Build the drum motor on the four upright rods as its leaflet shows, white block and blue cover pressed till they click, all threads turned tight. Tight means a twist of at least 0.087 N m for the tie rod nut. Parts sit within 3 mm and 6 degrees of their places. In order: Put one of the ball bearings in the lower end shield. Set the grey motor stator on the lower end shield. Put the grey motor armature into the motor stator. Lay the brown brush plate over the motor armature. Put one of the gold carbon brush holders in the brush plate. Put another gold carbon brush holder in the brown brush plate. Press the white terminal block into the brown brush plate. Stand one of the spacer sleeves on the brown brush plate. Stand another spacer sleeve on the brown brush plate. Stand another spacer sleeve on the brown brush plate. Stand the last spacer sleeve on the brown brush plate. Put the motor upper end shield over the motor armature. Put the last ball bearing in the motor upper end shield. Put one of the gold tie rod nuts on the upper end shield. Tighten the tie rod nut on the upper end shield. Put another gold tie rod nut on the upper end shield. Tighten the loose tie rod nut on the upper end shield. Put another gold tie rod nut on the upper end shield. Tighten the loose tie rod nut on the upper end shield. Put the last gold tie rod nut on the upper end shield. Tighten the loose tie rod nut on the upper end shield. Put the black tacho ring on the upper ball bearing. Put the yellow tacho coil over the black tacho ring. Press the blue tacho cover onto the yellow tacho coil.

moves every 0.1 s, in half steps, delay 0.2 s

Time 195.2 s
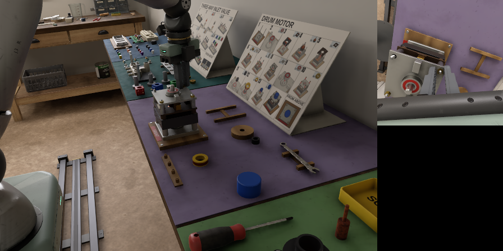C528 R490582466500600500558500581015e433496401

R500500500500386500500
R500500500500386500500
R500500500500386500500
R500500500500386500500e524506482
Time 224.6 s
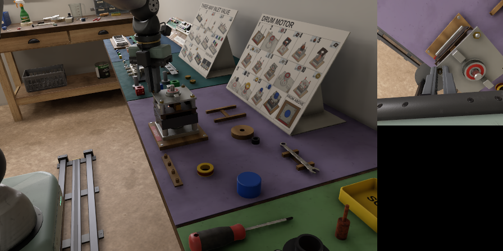C528 R470581459500600500591500458009e415488396

R500500500500498500506
R500500500500492500500
R500500500500452500500
R500500500500408500500
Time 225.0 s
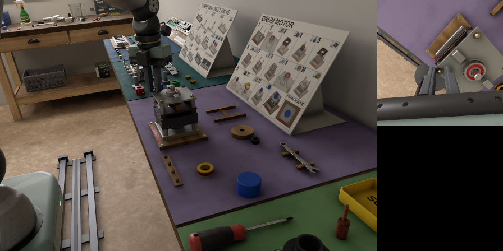C528 R470581459500600500592500461015e415488396

R500500500500390500500
R500500500500388500500
R500500500500386500500
R500500500500384500500
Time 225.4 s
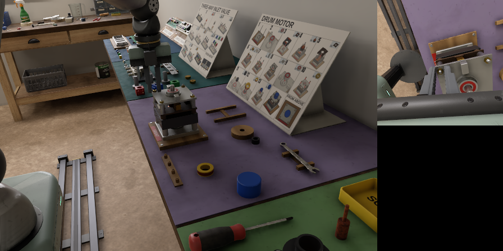C528 R470581459500600500593500536015e417488394

R500500500500386500500
R500500500500386500500
R500500500500386500500
R500500500500386500500
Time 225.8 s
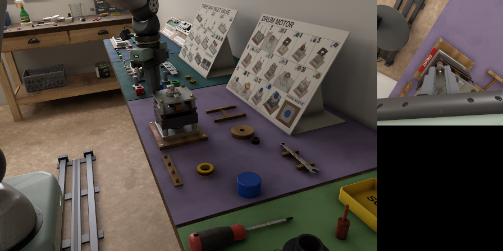C528 R470581459500600500532500595015e419488392

R500502500500386500500
R500502500500386500500
R500500500500386500500
R500500500500386500500
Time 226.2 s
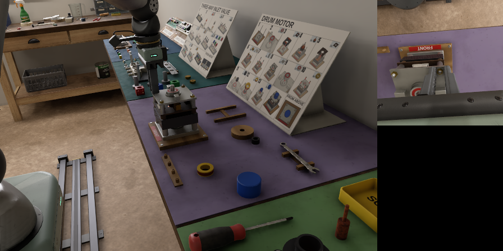C528 R470582459500600500448500586015e422488390

R500500500498386500500
R500500500498386500500
R500500500500386500500
R500500500500386500500
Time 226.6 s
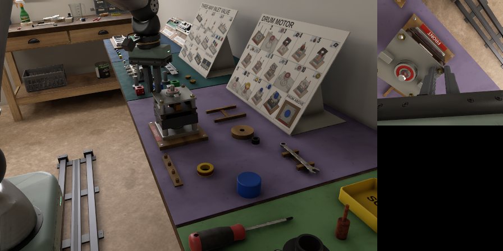C528 R470582459500600500401500515015e424489389

R500500500500386500500
R500500500500386500500
R500500500500386500500
R500500500500386500500
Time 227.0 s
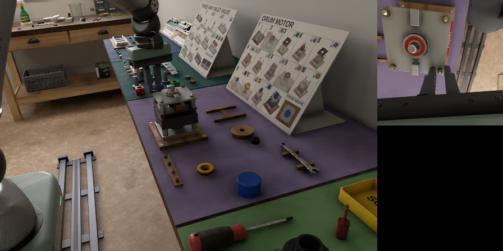C528 R470582459500600500425500434015e427489387

R500500500500386500500
R500500498500394500500e522504486
R500500498500434500500
hold
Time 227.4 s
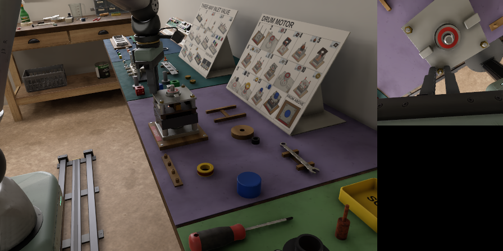C528 R470582459500600500500500400015e431490384

hold
R500500502500500500500
R500500500500500500485
R500500500
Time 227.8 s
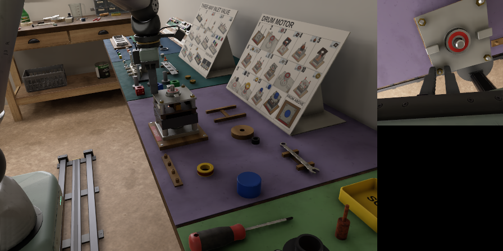C528 R470582459500600500510500400015e432490384

hold
hold
R500500500500508500500
R500500500500548500500
R500500500500592500500
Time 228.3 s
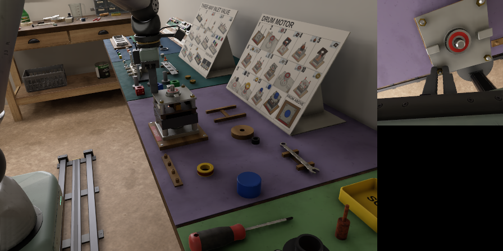C528 R470582459500600500509500400009e432490384

R500500500500610500500
R500500500500614500500
R500500500500614500500
R500500500500614500500
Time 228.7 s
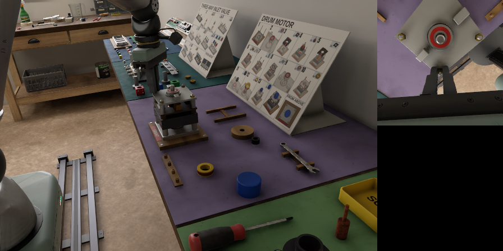C528 R470582459500600500444500417009e428489386

R500500500500614500500
R500500500500614500500
R500500500500614500500
R500500500500614500500
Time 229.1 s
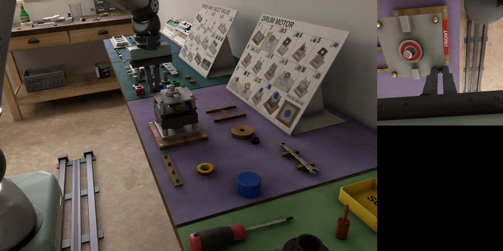C528 R470582459500600500401500489009e425489388

R500500500500614500500
R500500500500614500500
R500500500500614500500
R500500500500614500500
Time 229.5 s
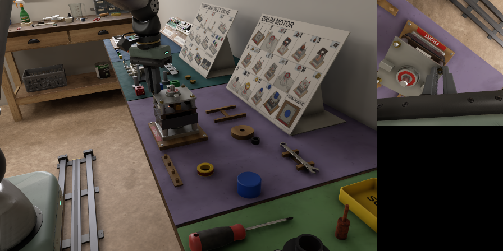C528 R470582459500600500428500569009e423488390

R500500500500614500500
R500500500500614500500
R500500500500614500500
R500500500500614500500
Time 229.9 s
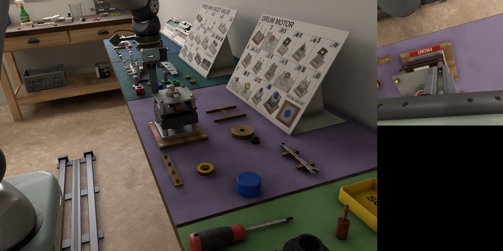C528 R470582459500600500507500600009e420488392

R500500500500614500500
R500500500500614500500
R500500500500614500500
R500500500500614500500
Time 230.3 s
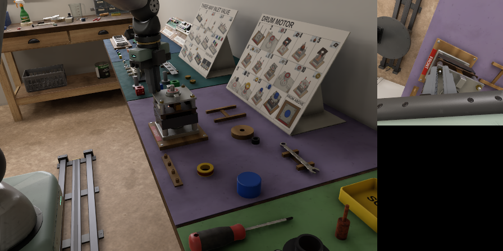C528 R470582459500600500581500559009e418488394

R500500500500616500500
R500500500500608500500
R500500500500566500500
hold
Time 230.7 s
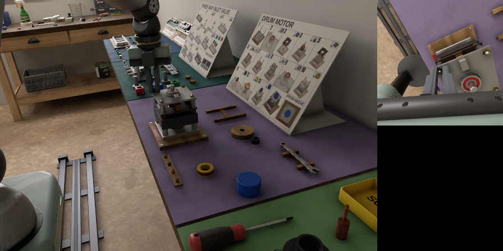C528 R470582459500600500597500476009e416488395

hold
R500500500500500500500
hold
hold
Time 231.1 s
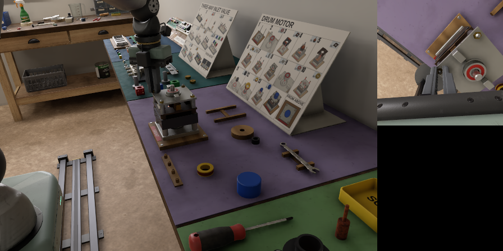C528 R470582459500600500591500459009e416488396

R500500500500500500510
R500500500500500500506
hold
hold
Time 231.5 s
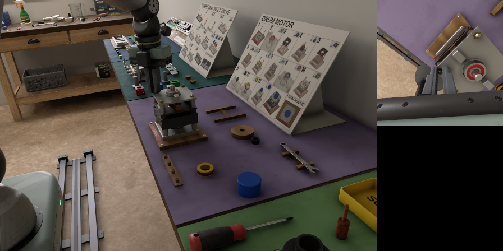C528 R470582459500600500591500459017e416488396

R500500500500478500500
R500500500500432500500
R500500500500398500500
R500500500500388500500
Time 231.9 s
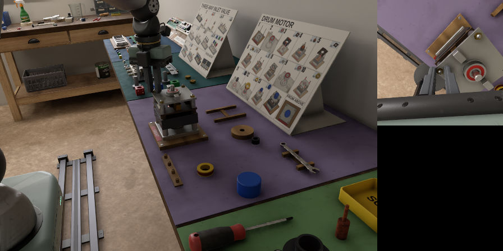C528 R470582459500600500596500472015e416488395

R500500500500386500500
R500500500500386500500
R500500500500386500500
R500500500500386500500
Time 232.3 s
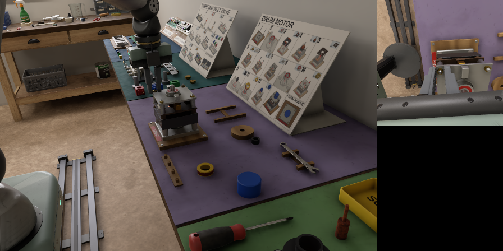C528 R470582459500600500584500554015e418488393

R500500500500386500500
R500500500500386500500
R500500500500386500500
R500500500500386500500
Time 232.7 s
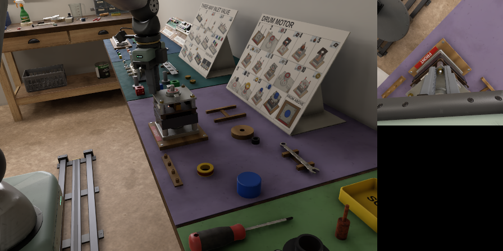C528 R470582459500600500514500599015e420488392

R500500500500386500500
R500500500500386500500
R500500500500384500500
R500500500500384500500
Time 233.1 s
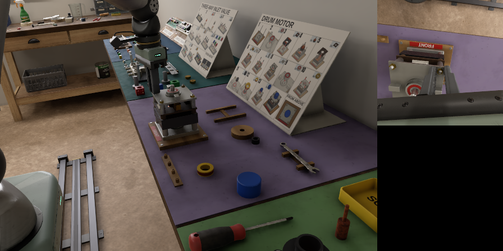C528 R470582459500600500433500574015e423488390

R500500500500386500500
R500500500500386500500
R500498500500386500500
R500498500500386500500
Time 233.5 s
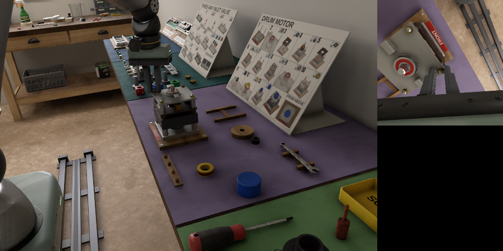C528 R470582459500600500400500496015e425489388

R500500500500386500500
R500502500500386500500
R500500500500386500500
R500500500500386500500
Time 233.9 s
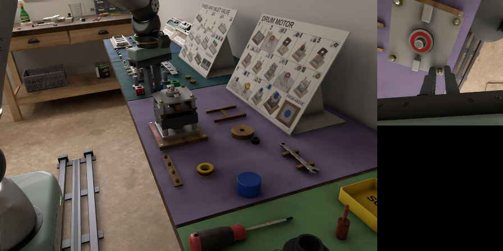C528 R470582459500600500439500421015e429489386

R500500500500408500500
R500500500500454500500
hold
hold
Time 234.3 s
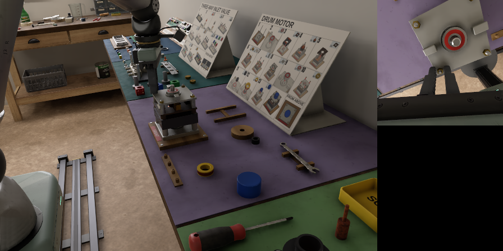C528 R470582459500600500508500400015e431490384

R500500500500500500485
hold
hold
hold
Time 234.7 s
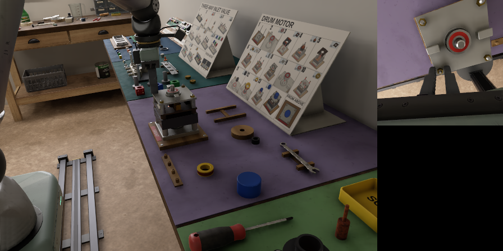C528 R470582459500600500510500400009e431490384

R500500500500506500500
R500500500500542500500
R500500500500582500500
R500500500500600500500
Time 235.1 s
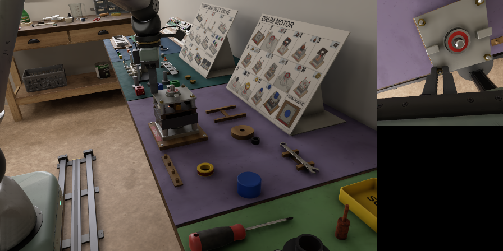C528 R470582459500600500496500400009e431490385

R500500500500604500500
R500500500500604500500
R500500500500604500500
R500500500500606500500
